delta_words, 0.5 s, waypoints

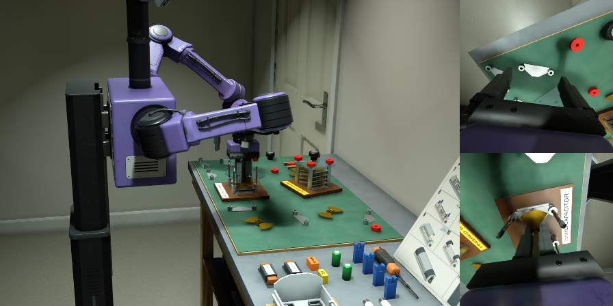R 50 613 1671, 0 100 0, -98 0 -21, 15. L 13 602 1958, 0 100 0, 95 0 -30, 94. Base. Camera 673, 0 30 95, 100 -2 0

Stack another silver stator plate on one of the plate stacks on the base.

R up 6 tipaway 0 open 15 L down 6 B500500500
